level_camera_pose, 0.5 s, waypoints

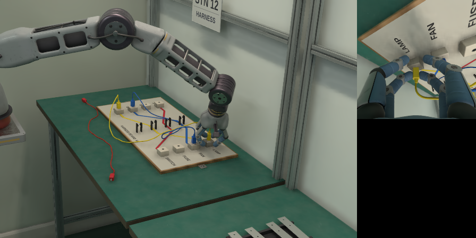R 137 771 1644, -9 89 45, -100 -6 -7, 26, tips 18 -21 147, 18 21 146, -18 11 143, -18 -14 144. Base. Camera 817, 1 39 92, 100 -4 0
R534693661491589545400494493026t500500500i500500500m500500500r500500500 B500500500

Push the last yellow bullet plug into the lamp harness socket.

R534691660492589545400494493041t500493500i500509500m500505498r500496498
